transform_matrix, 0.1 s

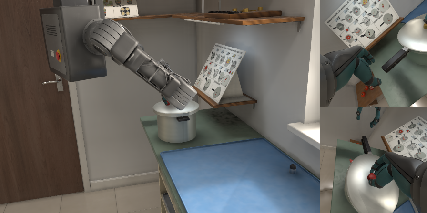R 458 66 202, 0 -1 -100, 83 55 -1, 19, tips 13 28 124, 24 62 125, 6 62 124, -10 43 56. L 564 324 244, 1 0 -100, -87 49 -1, 60, tips 15 -9 124, 21 -84 125, 4 -84 125, -12 -85 122. Base. Camera -391 -1279 687, 49 82 -31, 85 -53 -6
right matrix: -0.552 0.834 -0.001 0.458 0.834 0.552 -0.007 0.066 -0.005 -0.005 -1.000 0.202; gripper: 0.019; thumb: 0.013 0.028 0.124; index: 0.024 0.062 0.125; middle: 0.006 0.062 0.124; ring: -0.010 0.043 0.056
left matrix: -0.495 -0.869 0.008 0.564 -0.869 0.495 0.002 0.324 -0.005 -0.006 -1.000 0.244; gripper: 0.060; thumb: 0.015 -0.009 0.124; index: 0.021 -0.084 0.125; middle: 0.004 -0.084 0.125; ring: -0.012 -0.085 0.122
base: 0.000 0.000 0.000

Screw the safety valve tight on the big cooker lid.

right matrix: -0.833 0.554 -0.002 0.460 0.554 0.833 -0.005 0.066 -0.001 -0.005 -1.000 0.204; gripper: 0.025; thumb: 0.013 0.025 0.124; index: 0.024 0.066 0.125; middle: 0.006 0.066 0.124
left matrix: -0.495 -0.869 0.009 0.565 -0.869 0.495 0.002 0.324 -0.006 -0.007 -1.000 0.245; index: 0.021 -0.085 0.125; ring: -0.012 -0.085 0.121
